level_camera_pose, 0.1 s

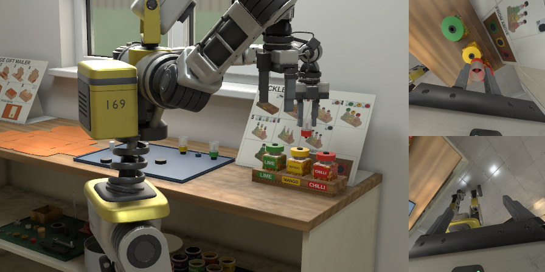R 166 247 1422, 0 100 0, 37 0 -93, 110. L 308 379 1826, 0 100 0, 99 0 14, 31. Base. Camera 1427, 0 23 97, 100 -1 0
R542562605500600500537500407110 L577595706500600500599500514031 B500500500

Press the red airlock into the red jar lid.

R541562605500600500537500407110 L587595697500600500599500514022
